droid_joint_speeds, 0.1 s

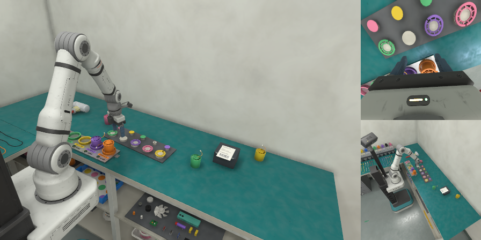R joints -10 25 121 -5 29 36, 511 73 105, 8 -3 -100, -36 -93 0, 75. Torso joints 499. Base. Camera -338 -671 807, 80 35 -48, 43 -90 7

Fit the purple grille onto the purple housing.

[0.42, 0.36, -0.44, 0.25, 0.24, -1.77, 0.32, 0.000, 0.000, 0.000, 0.00]
